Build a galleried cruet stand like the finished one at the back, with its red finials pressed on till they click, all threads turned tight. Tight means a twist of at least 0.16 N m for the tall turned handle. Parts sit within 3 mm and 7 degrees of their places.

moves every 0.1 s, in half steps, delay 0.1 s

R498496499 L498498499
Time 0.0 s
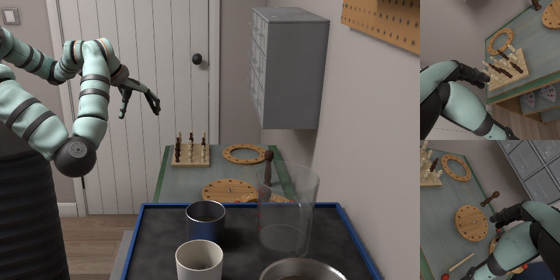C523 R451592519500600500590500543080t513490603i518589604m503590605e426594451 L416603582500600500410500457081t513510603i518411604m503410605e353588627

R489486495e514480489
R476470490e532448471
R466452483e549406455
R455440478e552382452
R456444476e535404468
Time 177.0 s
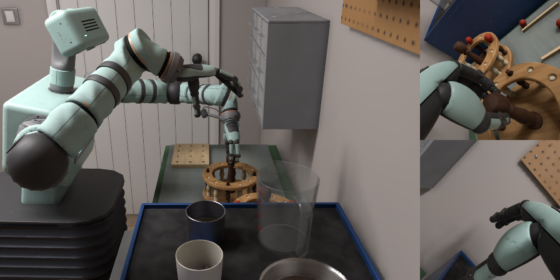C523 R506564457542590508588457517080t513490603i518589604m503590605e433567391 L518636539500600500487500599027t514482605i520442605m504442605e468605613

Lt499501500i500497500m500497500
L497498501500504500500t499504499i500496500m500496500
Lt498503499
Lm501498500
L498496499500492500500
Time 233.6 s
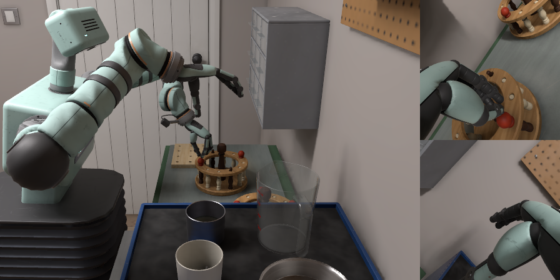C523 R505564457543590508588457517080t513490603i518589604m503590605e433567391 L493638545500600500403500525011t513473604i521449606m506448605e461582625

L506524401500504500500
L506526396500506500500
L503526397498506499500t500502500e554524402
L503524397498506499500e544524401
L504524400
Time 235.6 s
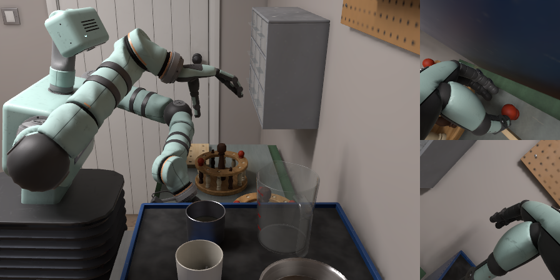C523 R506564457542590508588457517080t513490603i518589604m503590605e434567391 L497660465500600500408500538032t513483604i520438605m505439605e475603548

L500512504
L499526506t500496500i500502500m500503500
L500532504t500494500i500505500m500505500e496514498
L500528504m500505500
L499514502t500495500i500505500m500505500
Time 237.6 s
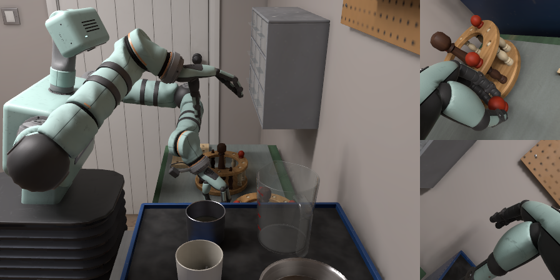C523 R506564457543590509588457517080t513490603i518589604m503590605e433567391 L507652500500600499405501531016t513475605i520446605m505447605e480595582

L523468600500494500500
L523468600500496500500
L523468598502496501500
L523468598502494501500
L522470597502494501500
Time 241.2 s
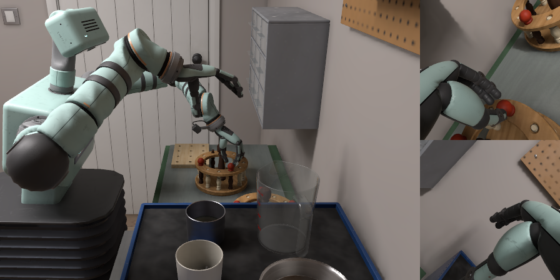C523 R506564457542590508588457517080t513490603i518589604m503590605e433567391 L518640544500600500403500524012t513473605i520449606m506448605e467586618

L499500502t500495500i500506500m500506500
L499502502t500495500i500506500m500506500
L497504501t500495500i500505500m500506500
L497506501t500497499i499503499m500502499
L497506501t501490496i498507497m499505497
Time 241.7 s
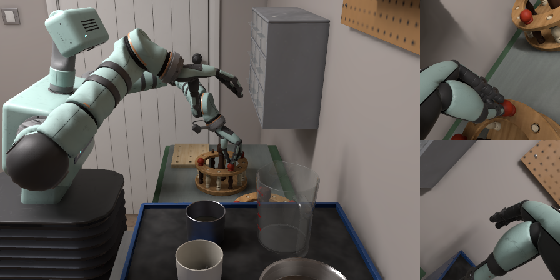C523 R506564457542590508588457517080t513490603i518589604m503590605e433567391 L518641544500600500403500524000t513466605i520457606m506456606e467586618

L497508501t501488496m499505498
L497512501t501490497i499506498
L497516501t501493498i499505498m500502499
L497520501m500502499
L499524502i498505498
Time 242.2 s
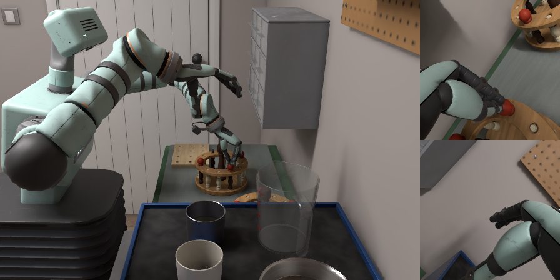C523 R505564457543590508588457517080t513490603i518589604m503590605e433567391 L518641543501600500403501524000t513464604i521457606m505458604e467587618

hold
hold
hold
L498498504
L495478502t501494498m500501500
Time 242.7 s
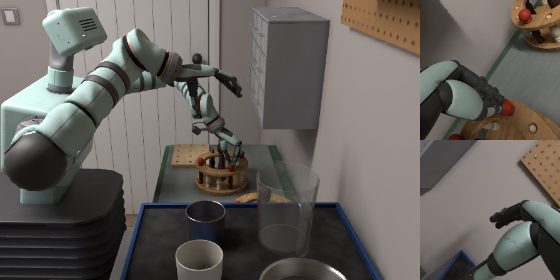C523 R505564457543590508588457517080t513490603i518589604m503590605e434567391 L518641544501600500403501524000t512463604i520457606m505458604e467587618

L491472491500500500500t501500500i500499500m501497501
L478478476t500511501i501488501m501488501
L464498456t500519500i501482500m500482500
L452518439500502500500t500518500i501483500m500484500
L449528431i499489500
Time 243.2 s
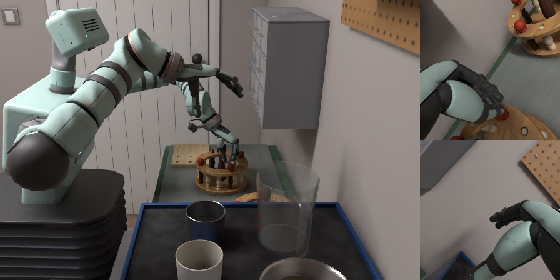C523 R505564457543590508588457517080t513490603i518589604m503590605e433567391 L512639537500600500403500524016t513474605i521446606m506445605e470586613

L448530428500502500500i499495500
L448530428500504500500
L446530429
L446530429
L446530429500502500500
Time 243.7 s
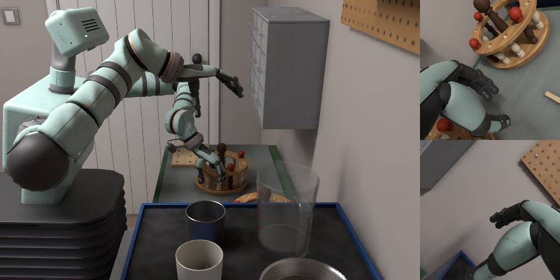C523 R506564457542590508589457517080t513490603i518589604m503590605e433567391 L498648517500600500403500526032t513483604i520438606m506439605e478592595

L448530428
L448528428498502499500
L448528433e506520423
L453524442499502502500
L464518456
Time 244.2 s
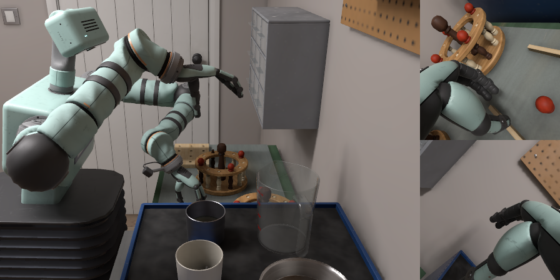C523 R506564457542590508589457517080t513490603i518589604m503590605e433567391 L484657497500600500404500527032t513483604i520438606m506439605e480598573

L475512470498502499500
L486504487
L495500497
hold
hold
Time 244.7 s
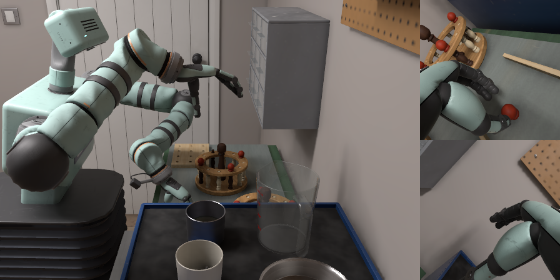C523 R506564457542590508588457517080t513490603i518589604m503590605e434567391 L479660491500600500404500528032t513483604i520438606m506439605e479600568

hold
hold
L498512504
L499528506t500497500i500504500m500503500
L498530504t500495500i500506500m500505500
L499526502500500500500i500506500m500505500
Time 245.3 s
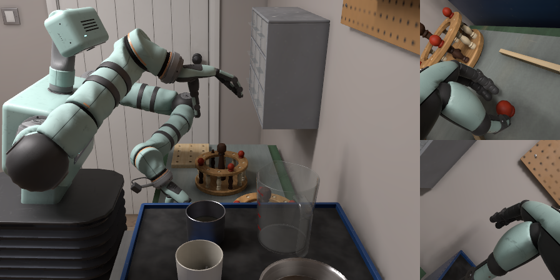C523 R506564457542590508588457517080t513490603i518589604m503590605e433567391 L479665492500600500404500528027t513481604i520441606m505441605e479603568

L497516501t500496500i500506500m500505500
Lt500496500i500506500m500505500
Li500506500m500505500
Lt500501500i500507499m500505500
Lt500498499i500503499m500501499
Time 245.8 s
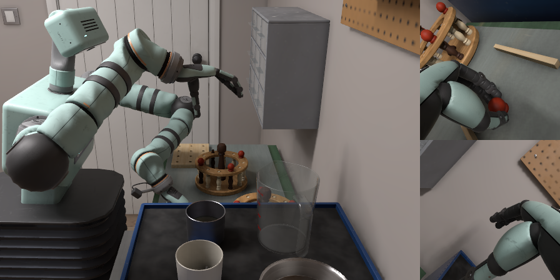C523 R506564457542590508588457517080t513490603i518589604m503590605e433567391 L479667492500600500404500528018t513478605i520449606m506447606e479605568

Lt501492498i499503498m500502498
L499486506t501486496i499503498m500502498
L498464513t501487497m500503499
L499450533i499505499m500504499
L505450567t501490498i499506499
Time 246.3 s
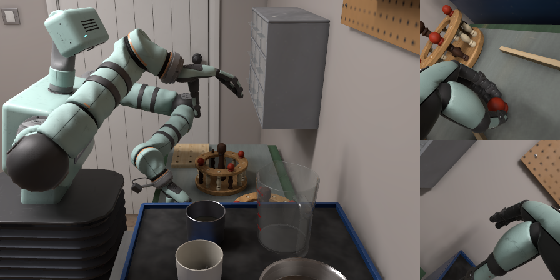C523 R506564457542590509588457517080t513490603i518589604m503590605e433567391 L480661495500600500404500528016t513476604i520448605m506447605e480601572

L507452590500498500500t501491498i499507498m499505498
L508454597
L510454598502498501500
L513454597
L515454598502498501500
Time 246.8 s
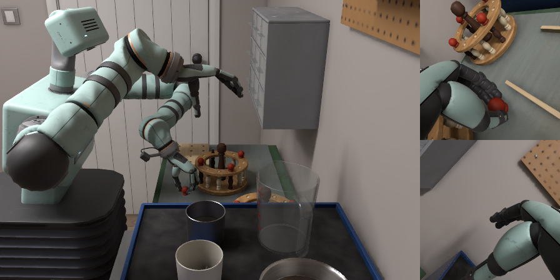C523 R506564457542590509588457517080t513490603i518589604m503590605e433567391 L483649521500600499404500527016t513476604i521449605m505447605e476590599

L515454596
L518456596500498500500
L522456597
L526460597502498501500
L529470596502498501500
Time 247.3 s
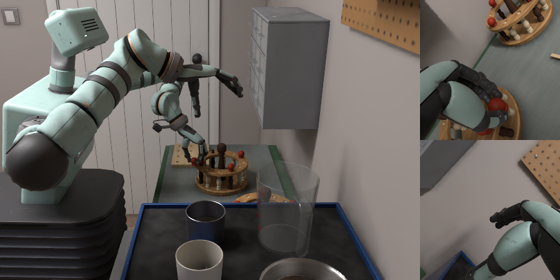C523 R506564457543590509588457517080t513490603i518589604m503590605e433567390 L490637547500600500403500526016t513476604i521449605m505447605e459580627

L532480598
L534490599500498500500
L538498596
L539508590501498498500
L530518570e466496515
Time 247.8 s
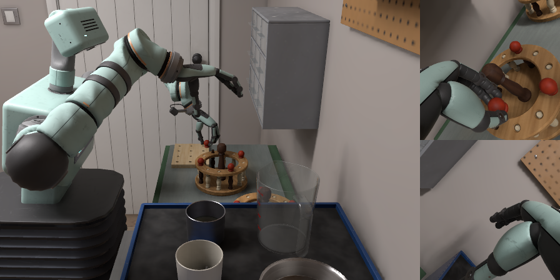C523 R506564457542590508588457517080t513490603i518589604m503590605e433567391 L501636573500600499403500524016t513476604i521449605m505447605e438577641

L517528539502498501500
L506524516
L500510504
L498500499
hold
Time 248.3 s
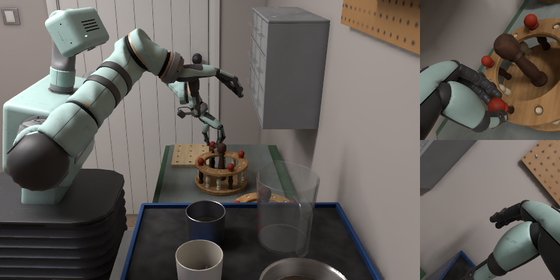C523 R506564457542590508588457517080t513490603i518589604m503590605e433567391 L503641579499600500403499524016t513476604i521449605m505447605e437577642

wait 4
L498496499
hold
hold
hold
L498500499
L499504497
